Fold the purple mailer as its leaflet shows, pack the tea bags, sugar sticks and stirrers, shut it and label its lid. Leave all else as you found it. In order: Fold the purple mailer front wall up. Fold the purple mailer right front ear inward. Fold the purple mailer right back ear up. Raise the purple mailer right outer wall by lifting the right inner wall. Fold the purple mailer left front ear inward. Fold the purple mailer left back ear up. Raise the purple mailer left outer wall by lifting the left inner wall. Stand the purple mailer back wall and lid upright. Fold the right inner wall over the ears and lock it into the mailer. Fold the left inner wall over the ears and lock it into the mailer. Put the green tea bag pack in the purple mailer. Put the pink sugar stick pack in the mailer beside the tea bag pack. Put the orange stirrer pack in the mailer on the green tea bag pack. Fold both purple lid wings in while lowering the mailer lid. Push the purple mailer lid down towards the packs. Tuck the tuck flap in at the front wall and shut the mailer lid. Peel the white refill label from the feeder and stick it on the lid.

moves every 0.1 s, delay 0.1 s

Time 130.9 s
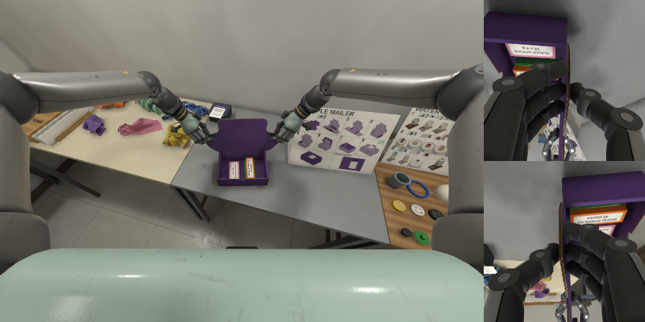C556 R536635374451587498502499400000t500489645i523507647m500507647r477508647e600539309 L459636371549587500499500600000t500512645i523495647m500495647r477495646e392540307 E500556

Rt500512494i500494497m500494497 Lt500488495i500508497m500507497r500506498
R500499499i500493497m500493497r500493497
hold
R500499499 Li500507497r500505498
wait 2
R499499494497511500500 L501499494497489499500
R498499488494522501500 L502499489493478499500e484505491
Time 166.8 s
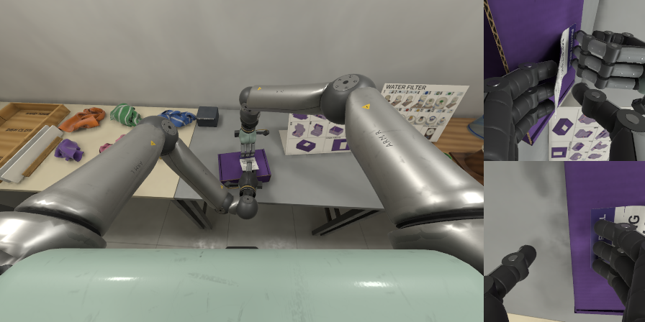C556 R502656376494599509513510401059t500461645i523538647m500537647r477537646e553551322 L506655343508543590500410544015t500517645i523484646m500484645r477483646e444574318 E500556

L500499496m500493502
L500498496
L501497492
L502497486m500496501e501498500
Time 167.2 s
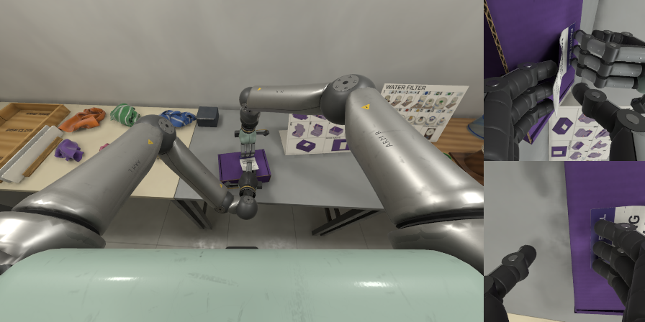C556 R502657376494599509513510401059t500461645i523538647m500537647r477537646e553551322 L506654342508543590500410543018t500518645i523484646m500482646r477483647e443573318 E500556

L503501478498500500500m500499500e501502500
L504506470496500499500r500502499e500509497
R501504499i500494500 L505516467494501499500m500501499e495518494
R501504498i500490500 L504528471491501499500e486529491
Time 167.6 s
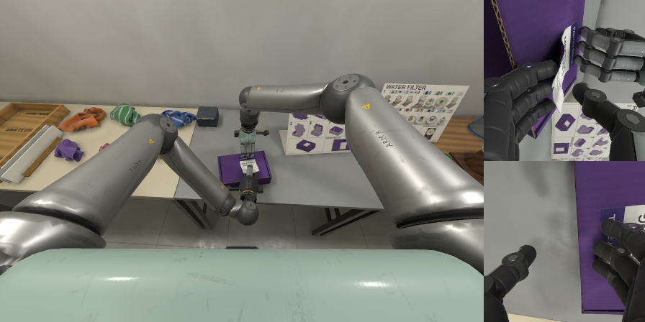C556 R502656375494600508513509401059t500461645i523545647m500537647r477537646e553551322 L507655336508545589499411545017t500518645i523484646m500483647r477483647e444573318 E500556

R502504493 L501533486491500499500i500499501e481532489
R503504487i500494500 L499534498492500499500i500493503m500490504r500499500
R504503480 L498526506495500499500i500486506m500495502
R503503476i500502501 L497520509497501500500i500495502
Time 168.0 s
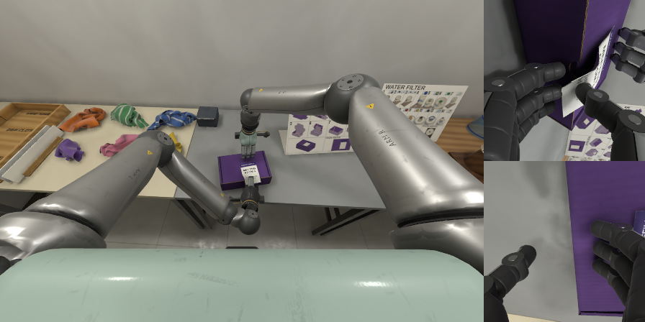C556 R503657373494599509513510401058t500461645i523533646m500537646r477537646e556551323 L509665329509554584497416555010t500523646i523488645m500496641r477484646e439584315 E500556

R504503477i500504501 L498516510t500488498i500499500m500497501
R505503477i500505501 Lt500482497m500501500
R504503475i500508501 Lt500478496
R504504474i500509502m500503501 Lt500474496
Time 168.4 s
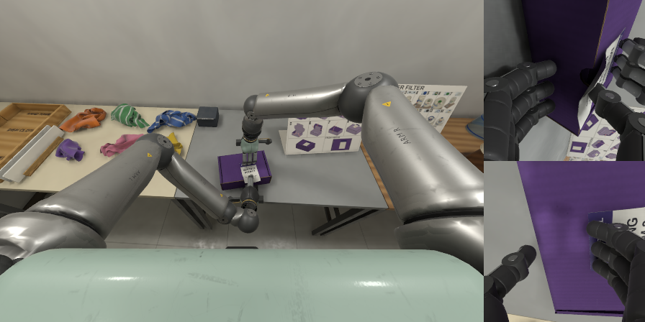C556 R504657364494599510514511402057t500461645i523530646m500535646r477537646e564550323 L509668331510554584497416554034t500534647i523483647m500482647r477484646e439585315 E500556

R504504477i500511502m500504501 Lt500471495
R503505482i500511502m500506501 Lt500469494
R502505489i500512501m500506501 Lt500467492
Ri500512501 Lt500479494i500502499m500502499r500501499
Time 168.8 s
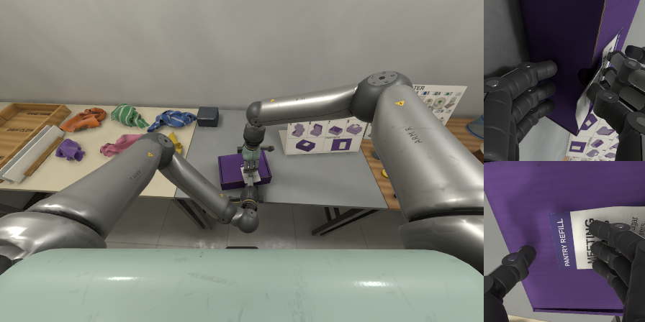C556 R505657355494599510514511402057t500461645i523533646m500535646r477537646e569549323 L509667331510553584497416554031t500532647i523483647m500483647r477484646e439585316 E500556

Ri500513501m500505501 Lt500486496i500503499m500503499r500502499
Rm500506501 Lt500489496
Ri500512501 Lt500488497
R501500499 L497507502498500501500t500497499i500498501m500499501r500498501
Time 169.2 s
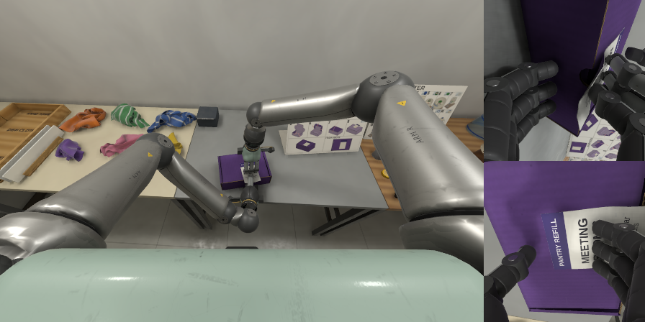C556 R505657353494599510514511402058t500461645i523536646m500537646r477537646e569549323 L509668331510554584497416554031t500534646i523485646m500485646r477485645e439585315 E500556

R501492500 L497501500502500502500t500491498i500500501m500501499r500500501
R499485508m500502500 L497495498505500502500t500491499m500501500
R497481516i500496500m500498499 L497490495506500501500i500502500r500501500
R495482522i500492499m500496499 L498487493507499501500i500503499e514490502
